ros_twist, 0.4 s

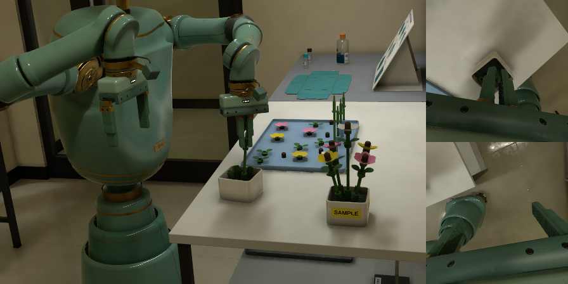R 361 -441 1083, 0 0 -100, 0 -100 0, 110. L 492 -143 965, 2 -8 -100, -80 -60 3, 8. Base. Camera 1047 -1427 1457, -42 84 -33, 90 42 -8

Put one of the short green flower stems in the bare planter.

right_twist: {linear: {x: 0.000, y: 0.000, z: 0.000}, angular: {x: 0.00, y: 0.00, z: 0.00}}
right_gripper: {position: 0.110}
left_twist: {linear: {x: 0.001, y: 0.001, z: -0.003}, angular: {x: 0.00, y: 0.00, z: 0.00}}
left_gripper: {position: 0.000}
cmd_vel: {linear: {x: 0.000, y: 0.000}, angular: {z: 0.000}}
